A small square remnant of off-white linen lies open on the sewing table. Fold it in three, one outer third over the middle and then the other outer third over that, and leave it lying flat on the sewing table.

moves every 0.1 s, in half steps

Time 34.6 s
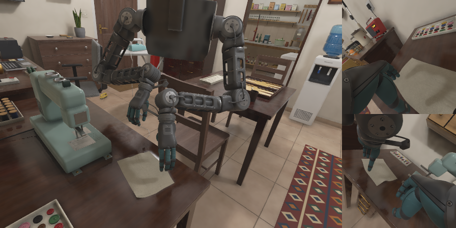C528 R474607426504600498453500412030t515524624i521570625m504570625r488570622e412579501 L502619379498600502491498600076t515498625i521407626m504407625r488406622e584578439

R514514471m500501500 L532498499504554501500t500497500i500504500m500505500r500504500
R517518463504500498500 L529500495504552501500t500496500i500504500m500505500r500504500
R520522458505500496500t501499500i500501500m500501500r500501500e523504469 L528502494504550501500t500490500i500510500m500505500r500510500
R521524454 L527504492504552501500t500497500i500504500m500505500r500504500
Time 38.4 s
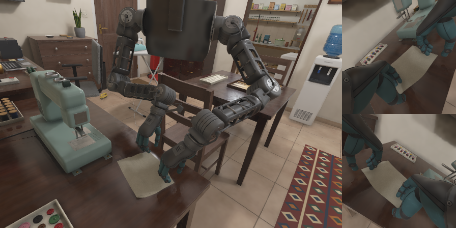C528 R489620398510599502433509426031t515524624i521570625m504570625r488570622e437583480 L512622365506599509594491533031t515476625i521430625m504430625r488430622e600559423

R500518500500502500500 L497518501
R500520500 L497518501500502500500
R503516499 L499518502
R502514501 L500516500
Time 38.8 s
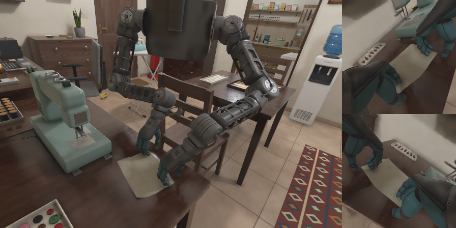C528 R489624398510599502433509427031t515524624i521570625m504570625r488570622e438583481 L511626365506599509594491532031t515476625i521430625m504430625r488430622e599560423

R500512500 L501512498
R500510500 L500508500
L502508501
Rm500502501 Lm500498501
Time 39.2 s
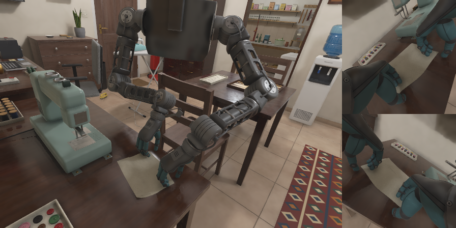C528 R489625398510599502433508427029t515524624i521569625m504568624r488570622e438583481 L511626365506599508594492532029t515476625i521432625m504432625r488430622e598560423

Rm500503501 Lm500497501
hold
R502506504i501501501 L504508505i500498501m500496502
R507506512500496500500m500504502 L512508515501496498500e516496505
R512506522500492500500 L522508529500492500500m500496502
R517508535500488500500 L534510546500488500500i500499500m500497501
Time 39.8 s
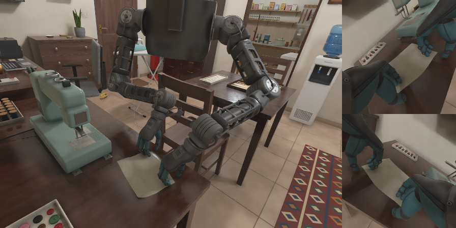C528 R490625399510600501435507425031t515524624i521570626m504570625r488570622e438583482 L513626367505600508594493535031t515476625i521430626m504430625r488430622e602560425

R522510546502484501500 L543510559500484500500
R526510551501482503500 L547510567499482502500
R529510555498482503500e485504519 L549510568499482502500
R528510552498484503500i499499499 L547510567498484503500m499499501
